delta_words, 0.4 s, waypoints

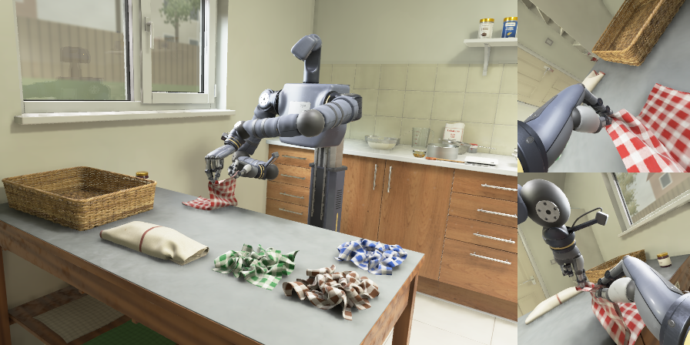R -86 335 1544, -37 25 -90, -84 -50 21, 0, tips 15 36 127, 24 47 125, 6 47 125, -10 43 56, -22 42 51. L -156 333 1435, -4 98 -18, 81 14 58, 0, tips 15 -38 125, 25 -49 125, 7 -52 127, -10 -43 56, -22 -42 51. Base. Camera 463, 1 21 98, 100 -4 0

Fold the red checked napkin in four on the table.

R left 37 down 14 away 26 tipnear 3 cw 4 tipright 10t505549475i493482490m498482488r499500500l501499500 L left 36 down 14 away 23 tipnear 4 cw 1 tipright 2t505458476i493518490m497522486r500500500l500500500 B500500500
